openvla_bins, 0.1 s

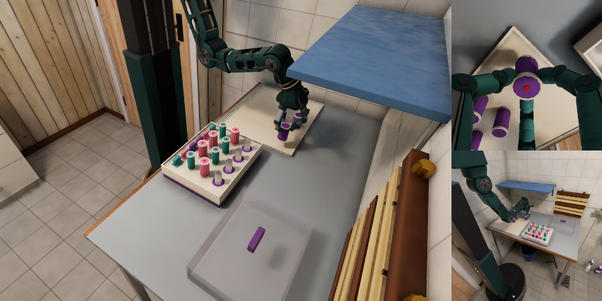R 210 -86 864, -3 73 68, -95 -24 21, 28, tips 0 -22 151, 19 11 151, -20 11 151. Base. Camera 1468, 4 -73 -68

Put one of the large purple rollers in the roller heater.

114 132 113 128 131 130 23 128 128 128 128 128 128 128 128 128 128 128 128
